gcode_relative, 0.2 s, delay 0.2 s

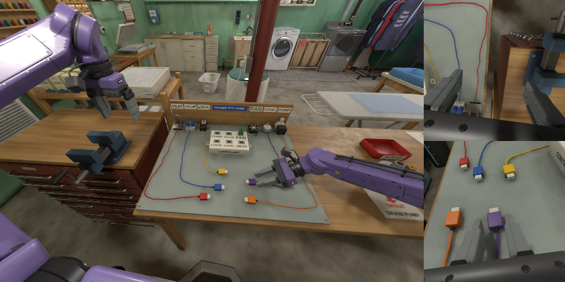R 460 -120 30, -12 81 -57, 99 15 0, 33. L 463 362 276, 0 0 -100, 0 100 0, 94. Base. Camera 132 14 525, 72 12 -69, 17 -99 0

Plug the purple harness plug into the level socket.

T1 G91 G1 X0.2 Y2.0 Z-0.3
